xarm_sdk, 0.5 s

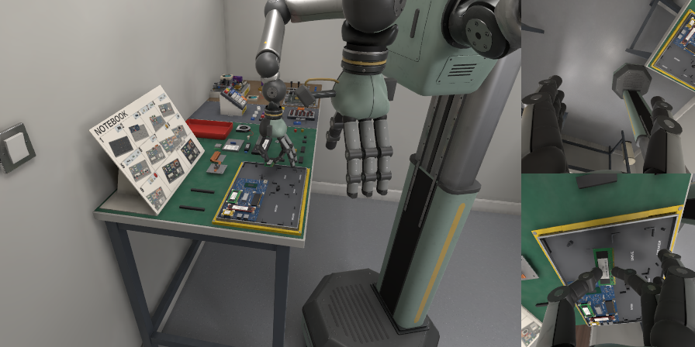R 410 -178 72, 3 9 -100, -91 42 1, 12, tips 0 -18 144, 23 78 145, 0 13 145, -23 78 145. L 397 361 359, 0 1 -100, 1 -100 -1, 126, tips 0 76 145, 23 -74 147, 0 -74 147, -23 -74 147. Base. Camera 615 798 620, -14 -84 -52, -99 17 0
right.set_servo_cartesian([410.3, -178.1, 72.4, 179.3, 5.5, -115.0])
right.set_gripper_position(84)
right.move_thumb(0.0, -17.6, 143.8)
right.move_index(23.0, 78.2, 144.9)
right.move_middle(0.0, 12.5, 145.2)
right.move_ring(-23.0, 78.1, 144.8)
left.set_servo_cartesian([397.2, 361.4, 359.0, -179.7, 0.0, 0.5])
left.set_gripper_position(850)
left.move_thumb(0.0, 75.7, 144.9)
left.move_index(23.0, -74.0, 146.6)
left.move_middle(0.0, -74.0, 146.6)
left.move_ring(-23.0, -74.0, 146.6)
base.move(0.0, 0.0, 0.0)

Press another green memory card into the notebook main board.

right.set_servo_cartesian([462.5, -70.2, 72.8, 179.7, 1.7, -111.8])
right.set_gripper_position(0)
right.move_thumb(0.0, -13.4, 142.4)
right.move_index(23.0, 78.5, 145.0)
right.move_middle(0.0, 5.0, 142.4)
right.move_ring(-23.0, 78.0, 144.8)
left.set_servo_cartesian([396.6, 361.8, 359.1, -179.8, 0.0, 0.5])
base.move(-0.1, 0.0, 0.0)
